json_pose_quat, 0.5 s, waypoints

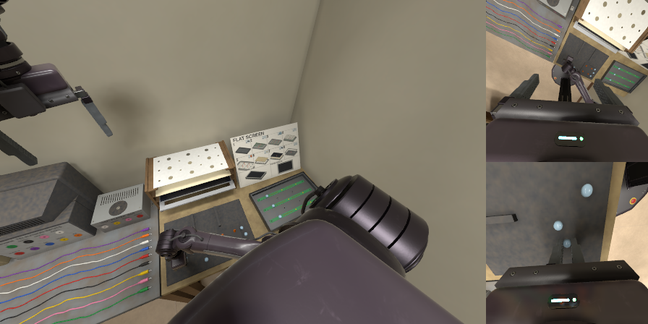R 408 12 12, 0 0 -100, -93 38 0, 15. L 512 25 604, 0 0 -100, 0 -100 0, 110. Base. Head -43 47. Camera 114 -54 806, 50 -46 -73, -68 -73 0
{"right": {"position": [0.408, 0.012, 0.012], "rotation": [0.002, 0.558, -0.830, 0.001], "gripper": 0.015}, "left": {"position": [0.512, 0.025, 0.604], "rotation": [0.001, -1.000, 0.000, 0.001], "gripper": 0.110}, "base": [0.000, 0.000, 0.000], "head": [-0.748, 0.821]}

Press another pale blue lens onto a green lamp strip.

{"right": {"position": [0.404, -0.022, 0.058], "rotation": [0.001, 0.558, -0.830, 0.002], "gripper": 0.000}, "left": {"position": [0.512, 0.026, 0.604]}, "head": [-0.746, 0.821]}
